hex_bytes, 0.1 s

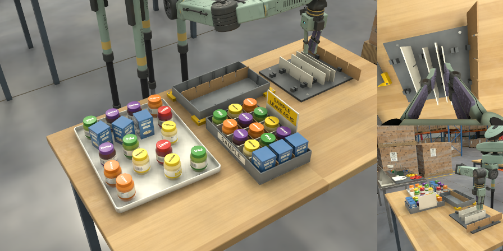R 443 905 1575, -1 100 0, 93 1 36, 17. Base. Camera 1009, -3 63 78, 100 4 0

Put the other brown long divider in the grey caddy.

7D992080B7EC7F2788DBB800800800
